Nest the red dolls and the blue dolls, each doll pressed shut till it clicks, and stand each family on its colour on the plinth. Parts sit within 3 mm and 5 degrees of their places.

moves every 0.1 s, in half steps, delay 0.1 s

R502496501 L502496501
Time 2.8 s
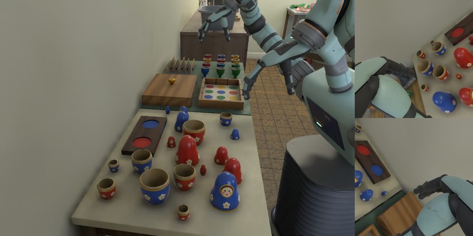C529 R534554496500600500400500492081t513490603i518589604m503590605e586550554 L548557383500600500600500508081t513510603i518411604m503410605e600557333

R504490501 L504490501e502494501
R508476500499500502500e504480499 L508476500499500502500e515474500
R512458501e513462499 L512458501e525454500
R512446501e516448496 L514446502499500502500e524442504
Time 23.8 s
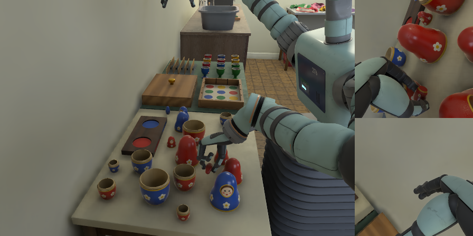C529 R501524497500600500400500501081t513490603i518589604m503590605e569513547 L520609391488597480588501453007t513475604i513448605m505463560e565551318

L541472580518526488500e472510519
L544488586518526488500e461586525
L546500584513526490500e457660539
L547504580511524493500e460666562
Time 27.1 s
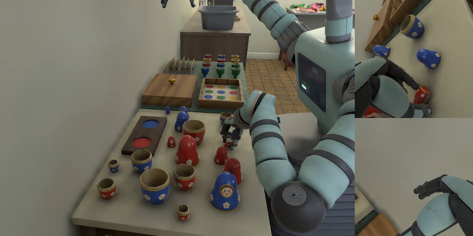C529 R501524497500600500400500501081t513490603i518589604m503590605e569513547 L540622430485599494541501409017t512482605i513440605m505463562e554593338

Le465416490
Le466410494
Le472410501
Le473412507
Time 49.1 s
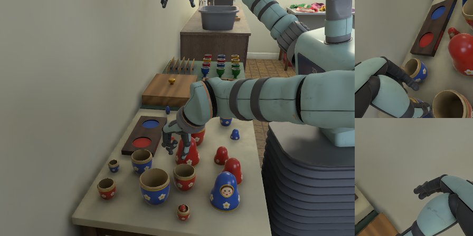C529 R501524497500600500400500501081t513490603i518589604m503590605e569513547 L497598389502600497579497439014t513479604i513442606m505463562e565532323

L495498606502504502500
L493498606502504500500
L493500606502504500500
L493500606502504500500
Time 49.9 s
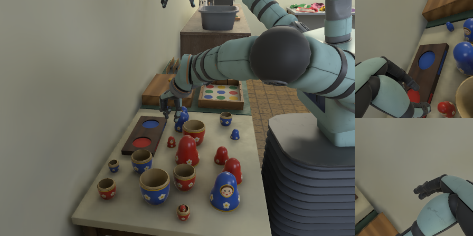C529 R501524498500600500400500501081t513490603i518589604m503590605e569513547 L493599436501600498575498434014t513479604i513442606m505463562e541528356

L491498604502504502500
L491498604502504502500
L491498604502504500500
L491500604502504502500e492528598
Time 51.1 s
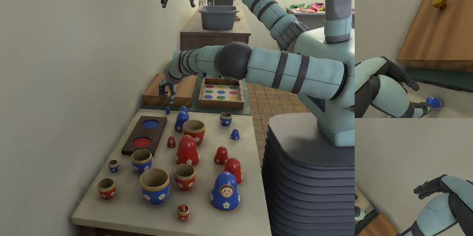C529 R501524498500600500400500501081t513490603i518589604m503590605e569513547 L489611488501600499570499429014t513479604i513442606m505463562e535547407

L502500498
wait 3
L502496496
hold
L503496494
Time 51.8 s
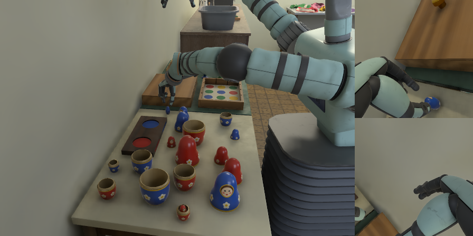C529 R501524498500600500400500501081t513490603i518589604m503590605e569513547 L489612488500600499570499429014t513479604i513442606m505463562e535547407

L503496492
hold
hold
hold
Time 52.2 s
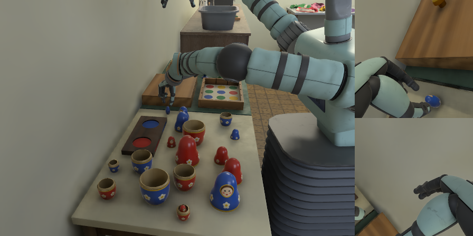C529 R501524498500600500400500501081t513490603i518589604m503590605e569513547 L489612487500600499570499429014t513479604i513442606m505463562e535547406

L504512499502502500500
L504524499
L502522498502500500500
L502514498
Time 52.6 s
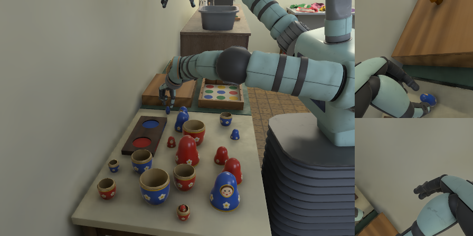C529 R501524498500600500400500501081t513490603i518589604m503590605e569513547 L489616487500600500570500429014t513479604i513442606m505463562e535550406

L504506497
hold
hold
hold
L502496498t500495500i500507500
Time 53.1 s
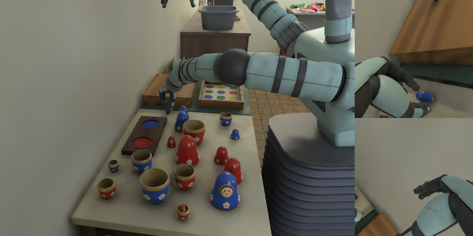C529 R501524498500600500400500501081t513490603i518589604m503590605e569513547 L489617487500600500570500429014t513479604i513442606m505463562e535550406

hold
Lt500495500i501508499
Lt500495500i501508499
Lt500496500
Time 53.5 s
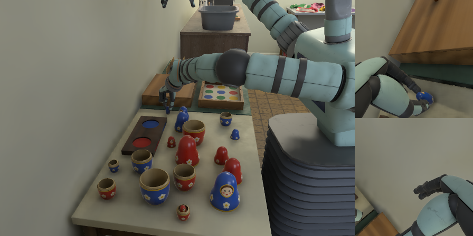C529 R501524498500600500400500501081t513490603i518589604m503590605e569513547 L489617487500600500570500429005t513474605i513450606m505463562e535550406

Lt500499500i500502500
Lt500498499i500502499m500500499
Lm500500498
Lt501495499i501504499
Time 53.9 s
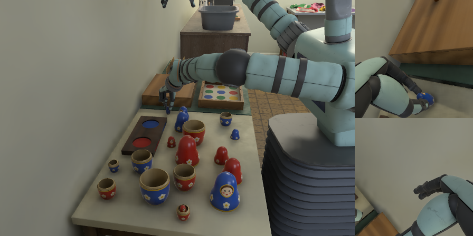C529 R501524498500600500400500501081t513490603i518589604m503590605e569513547 L489617487500600500570500429004t513474605i513452606m506463561e535550406

hold
hold
hold
hold
L502478496
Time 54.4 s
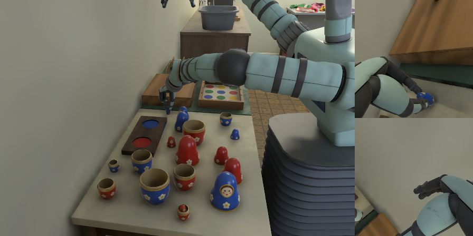C529 R501524498500600500400500501081t513490603i518589604m503590605e569513547 L489617487500600500570500429003t513473605i514451606m506463560e535550406

L499462488
L489458462500502500500
L476462437500504500500
L466472415500506500500e486492430
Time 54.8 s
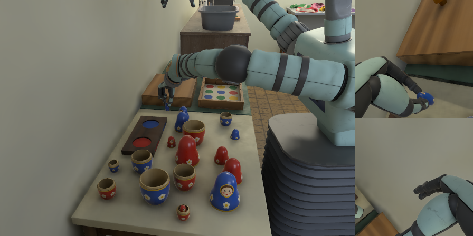C529 R501524498500600500400500501081t513490603i518589604m503590605e569513547 L486610482500600500569500428003t513473605i514451606m506463560e533546398

L462482403500506500500e489496424
L460488398500506500500
L460492398500506500500
L460492400500506500500
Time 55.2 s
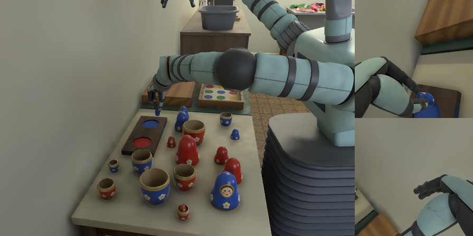C529 R501524498500600500400500501081t513490603i518589604m503590605e569513547 L477607461500600501566501425003t513473605i514451606m506463560e531546380

L460492400500506500500
L460492398498506500500
L458492398498504500500
L458492400500504500500
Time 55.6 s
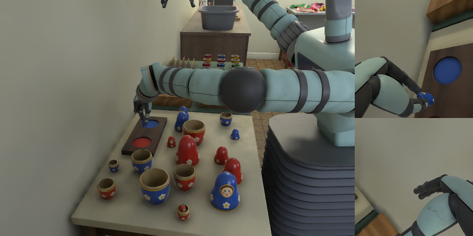C529 R501524498500600500400500501081t513490603i518589604m503590605e569513547 L468606439500600500562500422003t513473605i514451606m506463560e532551366

L460494400500506500500e506522470
L460494400500506500500
L462494403500506500500
L466498415
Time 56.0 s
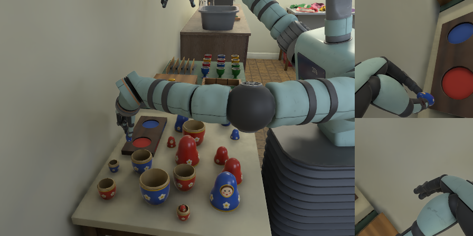C529 R501524497500600500400500501081t513490603i518589604m503590605e569513547 L459605419500600501560500420003t513473605i514451606m506463560e533554361

L474500432500504500500
L484504454
L490506471498502502500
L496504483
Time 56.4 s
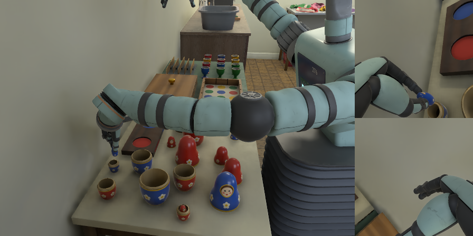C529 R501524497500600500400500501081t513490603i518589604m503590605e569513547 L452606403501600501557501418003t513473605i514451606m506463560e533559361

L503502494
L504500500
L504498500
hold
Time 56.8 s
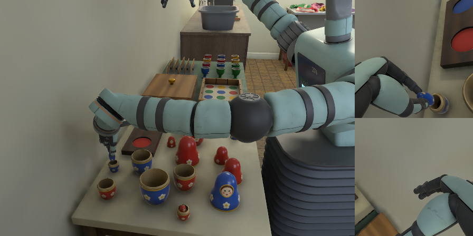C529 R501524497500600500400500501081t513490603i518589604m503590605e569513547 L451607402500600500556500417003t513473605i514451606m506463560e533560362

hold
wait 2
L506496503
hold
hold
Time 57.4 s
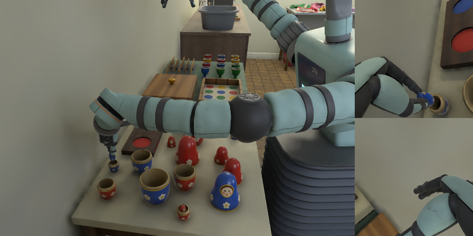C529 R501524497500600500400500501081t513490603i518589604m503590605e569513547 L452607402500600500556500417003t513473605i514451606m506463560e533560361

hold
L506506499502500500500
L506514497504500502500
L504514497
L504514497
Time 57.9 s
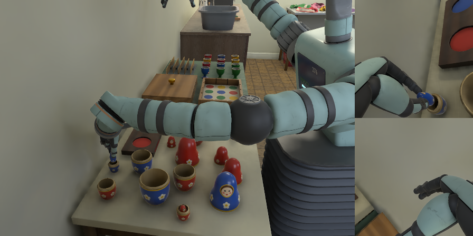C529 R501524497500600500400500501081t513490603i518589604m503590605e569513547 L452610402499600502556502417003t513473605i514451606m506463560e533561360

L504516499
L504514500
L504510500
L504506500
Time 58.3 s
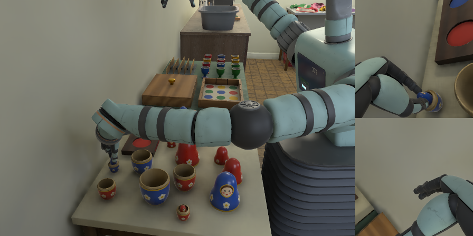C529 R501524497500600500400500501081t513490603i518589604m503590605e569513547 L452613402499600502556502417003t513473605i514451606m506463560e533563361

hold
hold
hold
Lt500498500i500502500
Lt500499500i500501500
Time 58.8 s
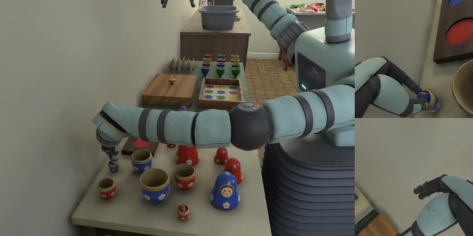C529 R501524497500600500400500501081t513490603i518589604m503590605e569513547 L452615402499600502556502417003t513473605i514451606m506463560e533564361

Lt500501500i500499500
Lt500502500i500498500
Lt500503500i500497500
Lt500503500i500497500
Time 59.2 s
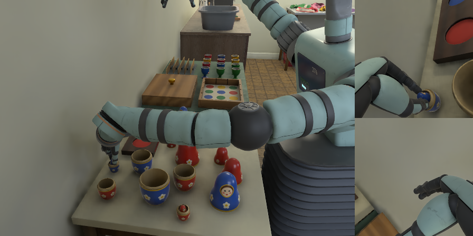C529 R501524497500600500400500501081t513490603i518589604m503590605e569513547 L452615402499600502556502417005t513474605i514450606m506463560e533564361

Li499495499m500500501
hold
Lm500500502
Lt500499500i500499500
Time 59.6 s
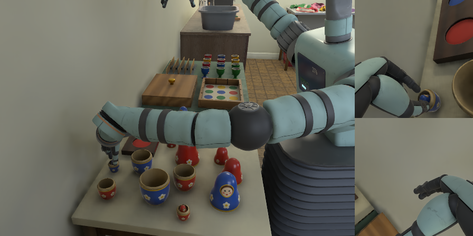C529 R501524497500600500400500501081t513490603i518589604m503590605e569513547 L452615402499600502556502417010t513477605i513445605m506463561e533564361

L504482499
L504456499
L506432501e498462502
L506416501
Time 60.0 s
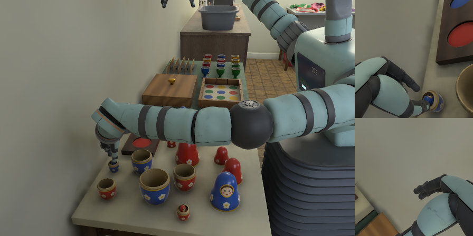C529 R501524497500600500400500501081t513490603i518589604m503590605e569513547 L452609402499600502556502417010t513476605i513445605m506463562e534559360

L504422499
L504448500
L504472500
L504488499
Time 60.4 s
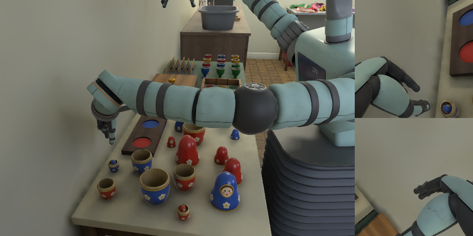C529 R501524497500600500400500501081t513490603i518589604m503590605e569513547 L452595402499600502556502417009t513476605i513445605m506463562e534553360

hold
hold
hold
Lt500501500i500498501m500500501
Lt500508501i500490502m499500509
